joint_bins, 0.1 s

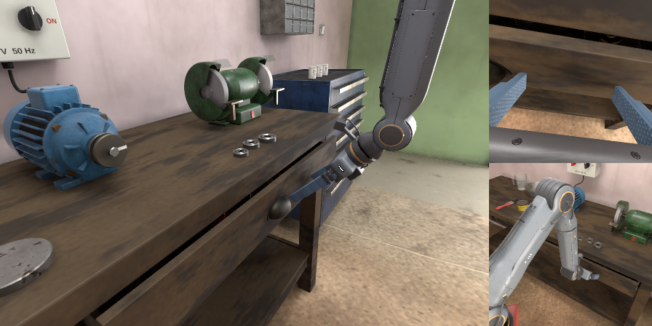R joints -38 47 128 -7 -41 0, 510 388 40, 51 50 -70, 71 -71 1, 128. Torso joints 632. Camera -143 657 409, 91 -13 -39, -16 -99 -5

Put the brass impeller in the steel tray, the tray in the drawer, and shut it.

127 132 123 130 122 127 255 128
